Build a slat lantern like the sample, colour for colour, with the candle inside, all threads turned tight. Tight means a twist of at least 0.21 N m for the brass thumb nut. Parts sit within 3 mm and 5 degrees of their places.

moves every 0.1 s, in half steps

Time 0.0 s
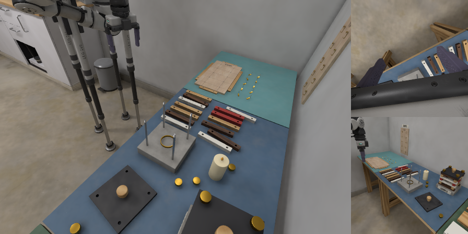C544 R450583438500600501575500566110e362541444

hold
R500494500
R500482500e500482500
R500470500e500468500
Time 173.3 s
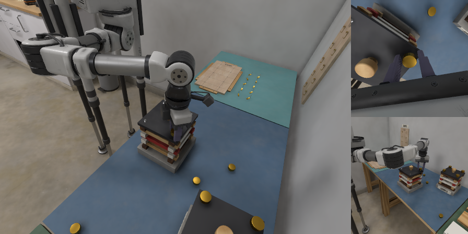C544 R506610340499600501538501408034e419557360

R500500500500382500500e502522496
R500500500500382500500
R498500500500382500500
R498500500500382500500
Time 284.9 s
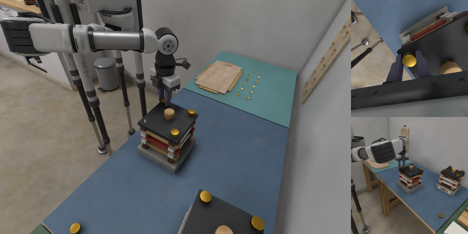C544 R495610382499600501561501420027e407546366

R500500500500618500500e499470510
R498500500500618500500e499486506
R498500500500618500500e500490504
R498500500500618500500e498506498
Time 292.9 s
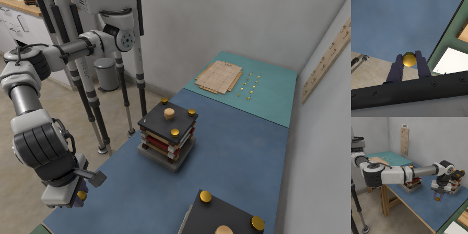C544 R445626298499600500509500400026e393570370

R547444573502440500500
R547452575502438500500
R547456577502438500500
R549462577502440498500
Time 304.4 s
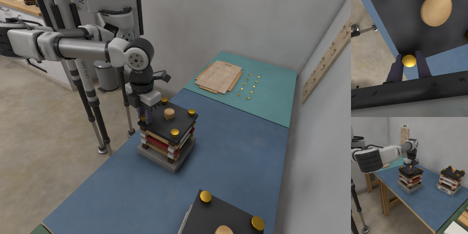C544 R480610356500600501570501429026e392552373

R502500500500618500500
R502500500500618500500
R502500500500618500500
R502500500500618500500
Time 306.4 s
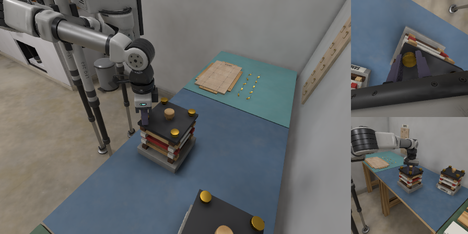C544 R480610356499600501486499599026e395536378

hold
R502500500500500500510
R502500500500500500508
hold
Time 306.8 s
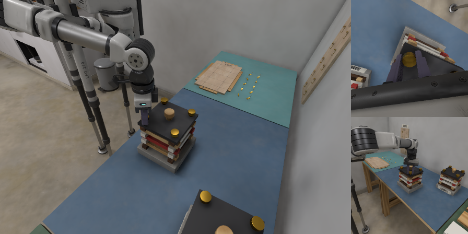C544 R480610356499600501487499599026e395536378

hold
hold
hold
R500500500500492500500
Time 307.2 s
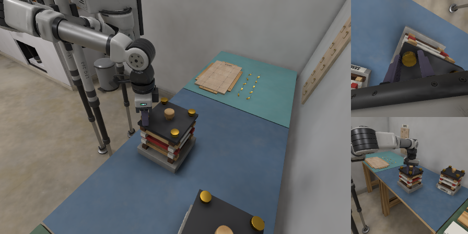C544 R480610356499600501487499599034e395536378

R500500500500454500500
R500500500500412500500e489536489
R500500500500388500500
R500500500500384500500
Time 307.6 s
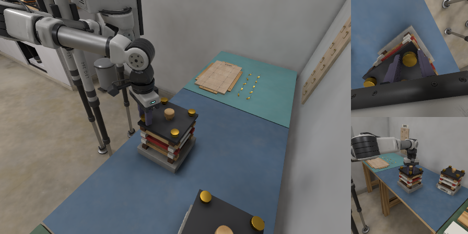C544 R480610356499600501434499575034e393541376

R500500500500382500500
R500500500500382500500
R498500500500382500500
R500500500500382500500e497540490
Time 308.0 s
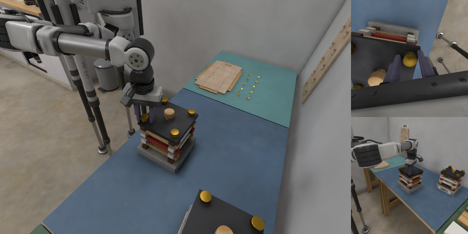C544 R480610356500600501400500503034e392548374

R500500500500382500500
R500502500500384500500
R498500500500384500500
R500500500500382500500
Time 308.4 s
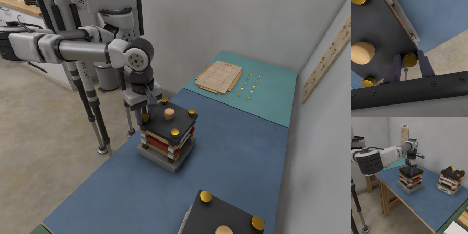C544 R480610356500600501429501430034e392555373

R500500500500382502500
R500500500500382500500
R500500500500382500500
R500500500500382500500e501534494
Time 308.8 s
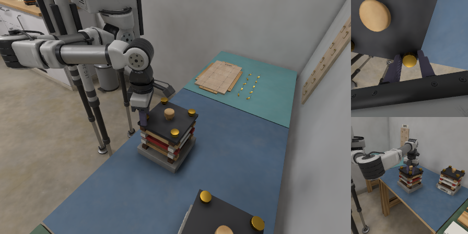C544 R480610356500600501502501400034e392560372

R500500500500382500500
R500500500500382500500e504516496
R500500500500382500500e500488502
R500500500500382500500
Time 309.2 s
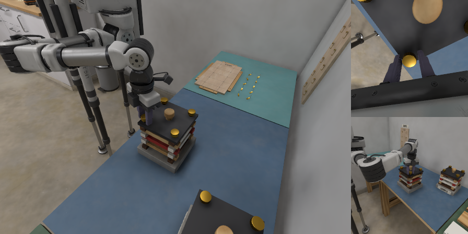C544 R480610356500600501574501433034e393563371

R500500500500384500500
R500500500500384500500
R500502500500382500500e500488502
R500500500500382500500e498480504
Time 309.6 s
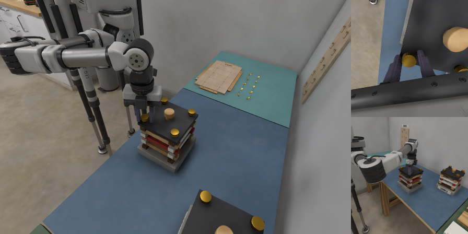C544 R480610356500600501600500508034e393564371

R498500500500382502500
R500500500500382500500
R500500500500382500500
R500500500500390500500
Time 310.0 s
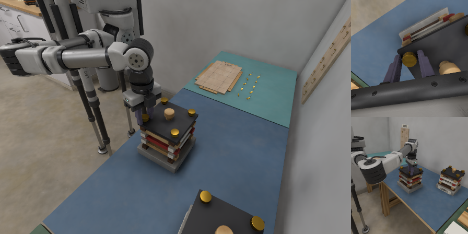C544 R480610356500600501563499577034e393565371

R500500500500428500500
R500500500500470500500
R500500500500494500500
hold
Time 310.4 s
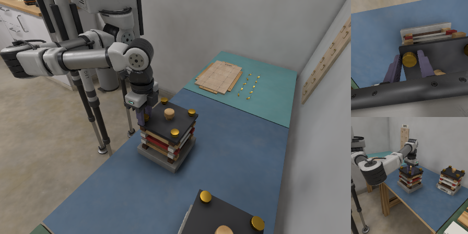C544 R480610356500600501544499590034e393567370

hold
R500500500500500500486
hold
hold
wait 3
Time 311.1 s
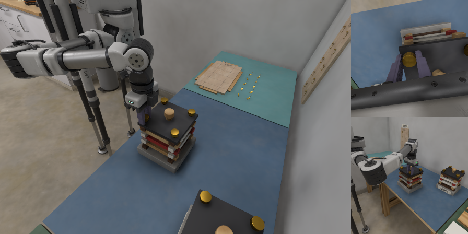C544 R480610356500600501544499590026e393567370

R500500500500526500500
R500500500500568500492
R500500500500602500500
R500500500500616500500
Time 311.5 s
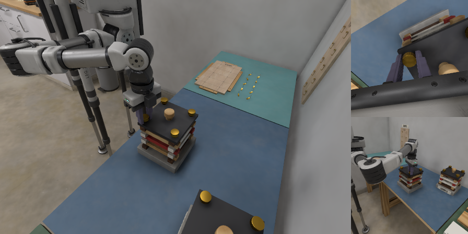C544 R480610356500600501575500566026e393565371

R500500500500618500500
R500500500500618500500
R500500500500618500500
R500500500500618500500
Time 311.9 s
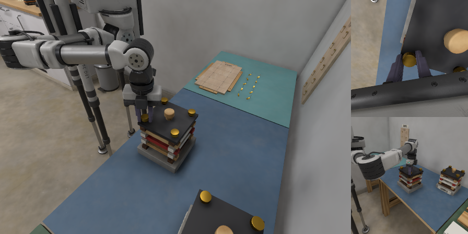C544 R480610356500600501600500491026e392560372

R500500500500618500500
R502500500500616500500
R502500500500616500500
R502500500500618500500
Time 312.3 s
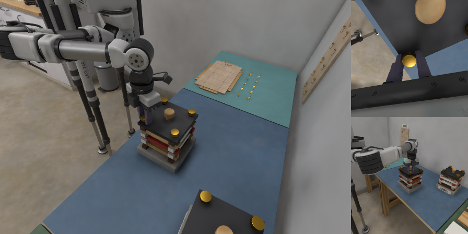C544 R480610356500600501563501422026e392554373

R502500500500618500500
R502500500500618500500
R502500500500618500500
R502500500500618500500
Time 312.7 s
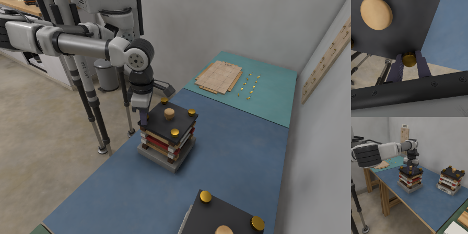C544 R480610356500600501486501401026e392547375

R502500500500618500500
R502500500500618500500e506480505
R502500500498618500500e500500500
R502500500498618500500
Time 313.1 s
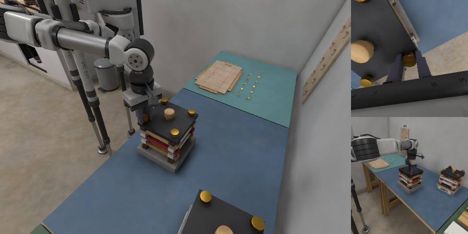C544 R480610356500600501418500442026e393543376

R502500500500616500500e500504498
R502500500500616500500e500504498
R502500500500618500500e502496500
R502500500500618500500e500504498
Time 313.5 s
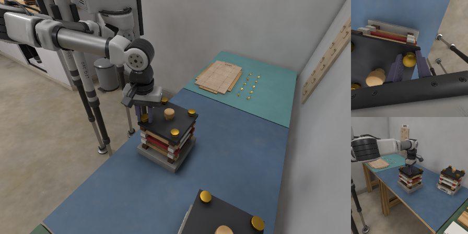C544 R480610356500600501402499519026e393543376

R502500500500618500500e502500498
R502500500500618500500
R502500500500618500500e504480504
R502500500500618500500e500498500
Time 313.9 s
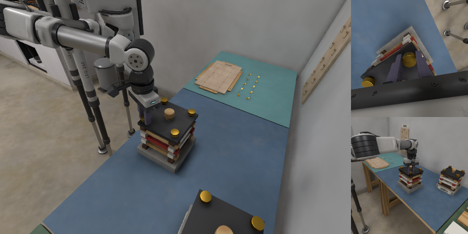C544 R480610356499600501447499585026e393541376

R502500500500594500500
R502500500500550500500
hold
hold
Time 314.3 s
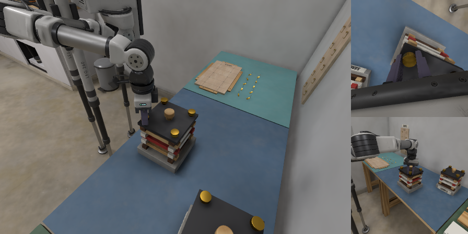C544 R480610356499600501487499599026e394540377

R502498500498500500510
R502498500498498500508
R502500500500498500500
hold
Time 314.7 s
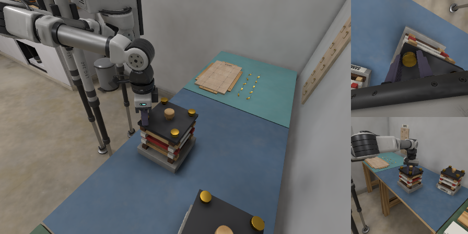C544 R480610356500600501487499599036e394540377

R500500500500492500500
R500500500500454500500e495524493
R500500500500412500500
R500500500500388500500
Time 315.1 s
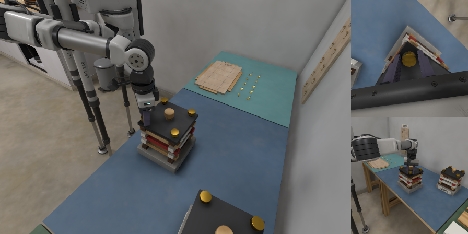C544 R480610356500600501458499591034e393544375

R498500500500384500500
R500500500500382500500
R500500500500382500500
R500500500500382500500e499538490
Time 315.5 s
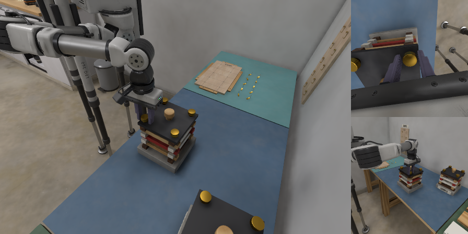C544 R480610356500600501405500533034e392550374

R498500500500382500500
R500500500500382500500
R500500500500382500500
R500500500500382500500
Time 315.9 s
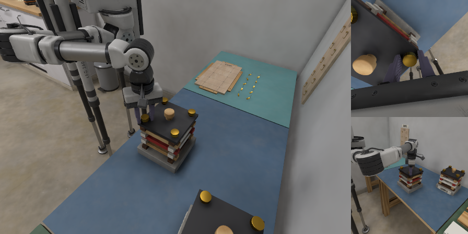C544 R480610356500600501411500454034e392557372

R500500500500382500500
R500500500498382500500
R500500500500382500500e503530494
R500500500500382500500
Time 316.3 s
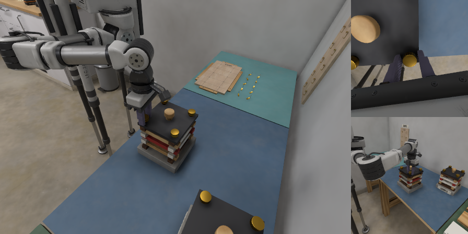C544 R480610356500600501473500404034e392562371

R500500500500382500500
R500500500500382500500e500486502
R500502500500382500500
R500500498500382500500
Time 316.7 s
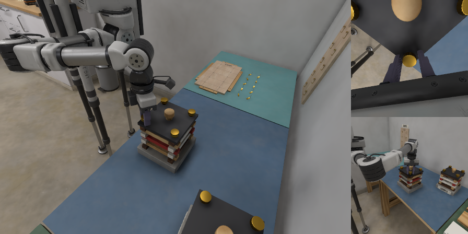C544 R480610356500600501551501414034e392562371

R500500500500382500500
R500500500500382500500e500488502
R500500500500382500500
R498500500500382500500
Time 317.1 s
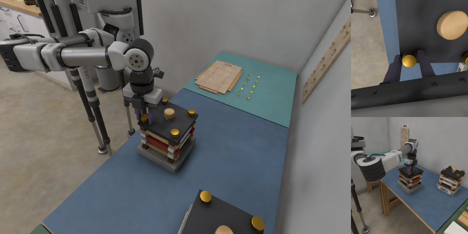C544 R480610356500600501598500479034e392563371

R500500500500382500500
R500500500500382500500e502494500
R502500500500380500500e502476502
R500500500498382500500
